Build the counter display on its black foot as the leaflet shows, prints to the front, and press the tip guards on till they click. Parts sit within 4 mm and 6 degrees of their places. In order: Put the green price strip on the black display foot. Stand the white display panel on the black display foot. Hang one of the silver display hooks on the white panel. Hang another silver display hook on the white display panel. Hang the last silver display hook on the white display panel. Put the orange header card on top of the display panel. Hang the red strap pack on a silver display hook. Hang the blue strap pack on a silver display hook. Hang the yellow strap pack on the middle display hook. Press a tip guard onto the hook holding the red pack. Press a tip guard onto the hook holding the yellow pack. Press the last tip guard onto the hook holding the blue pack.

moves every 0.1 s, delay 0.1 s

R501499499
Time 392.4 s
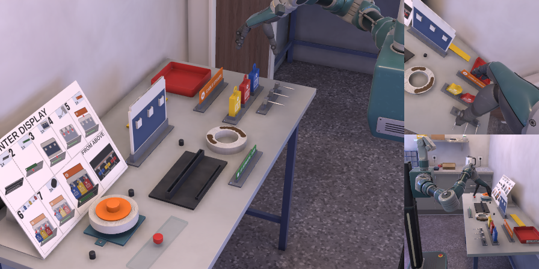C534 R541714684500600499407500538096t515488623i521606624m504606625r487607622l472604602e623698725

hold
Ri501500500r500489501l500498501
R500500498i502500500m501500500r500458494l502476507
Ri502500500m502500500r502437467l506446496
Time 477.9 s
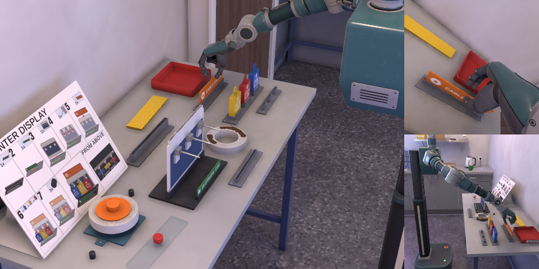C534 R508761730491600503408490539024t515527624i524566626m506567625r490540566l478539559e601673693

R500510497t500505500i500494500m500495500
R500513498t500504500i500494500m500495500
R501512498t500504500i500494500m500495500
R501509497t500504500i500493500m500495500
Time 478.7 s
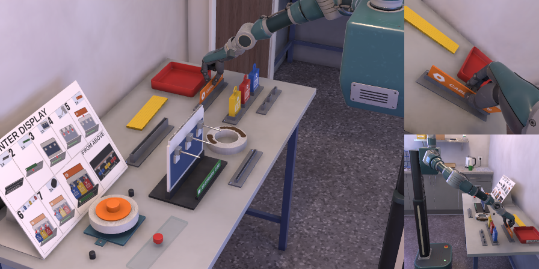C534 R507768730492600503408491538001t515537625i524553626m506553626r490540566l478539559e598678692

Rt501508497i498494498m500498498r500500498l501501498
Rt501513495i498492497m500496497r500500497l501501497
Rt501513495i498492497r500500497
Ri498491497m499495498r500500497l501500497
Rt501513496r500500497
R501497497r500500497l500500498
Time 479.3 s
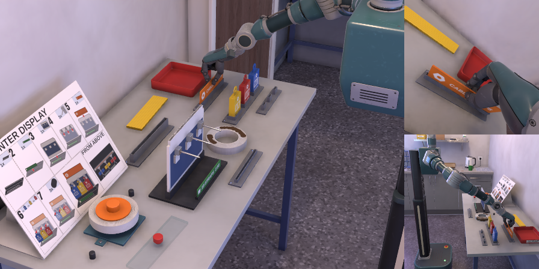C534 R507768730492600503408491539000t515539624i524552626m506553625r490540563l479539556e598678692

R501493497t501513495r500500497l500500498e499495501
R501489498
R501484498r500501497l500501498
R501482497
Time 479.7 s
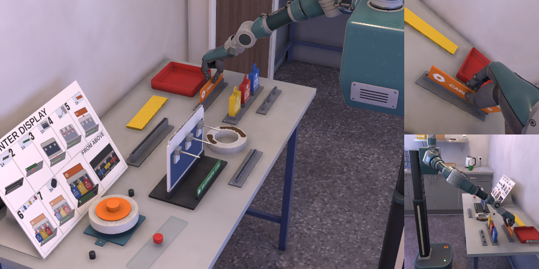C534 R507766730492600503408491539000t515539624i524552626m505552625r490540559l479539553e599675692

R501484497
R501489496r500501499l500501499
R501494497
hold
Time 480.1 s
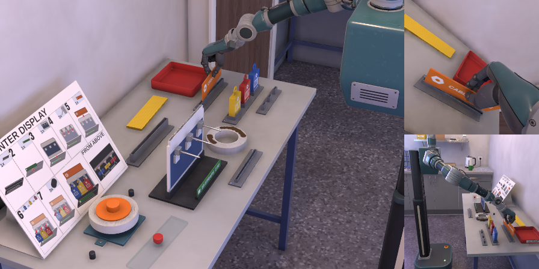C534 R507760730492600504408491539000t515538624i524551626m505552625r490541557l478541552e601672693

Rr499501499
hold
R501498496
R499493492500501500500
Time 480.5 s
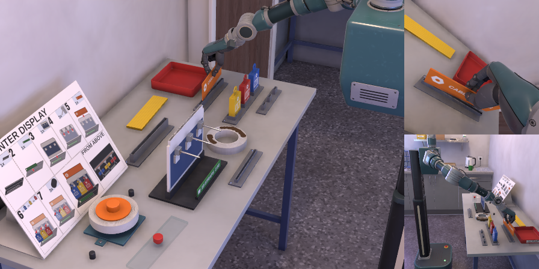C534 R507759730492600503408491538000t515538624i524551626m505552625r490542556l478541551e601672694

R497487486
R493477476
R491470468500501500500
R488464463500501501500
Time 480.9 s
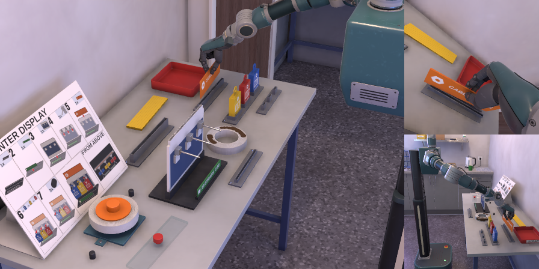C534 R505753723492600503409491539000t515538624i524551626m505552625r490542556l478541551e603669694

R487463460500501501500
R487462460
R487462460500501500500e496489501
R487462461500501500500e493487501
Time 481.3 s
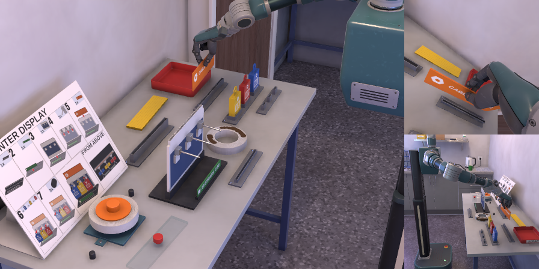C534 R499737707490599504409490541000t515538624i524551626m505552625r490542556l478541551e606665696

R486462460500501500500
R487463460500501500500
R487462460500501501500
R487462461
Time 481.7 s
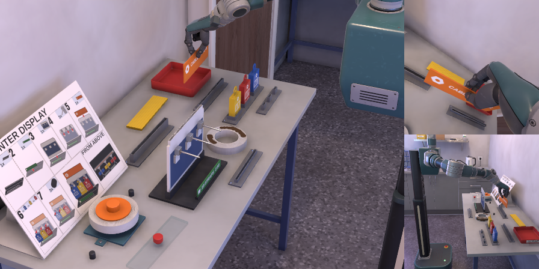C534 R494721691490599504410489542000t515538624i524551626m505552625r490542556l478541551e602660696

R486462461500501500500
R486462461
R487463460500501500500e476485494
R488464462500501501500e477484493
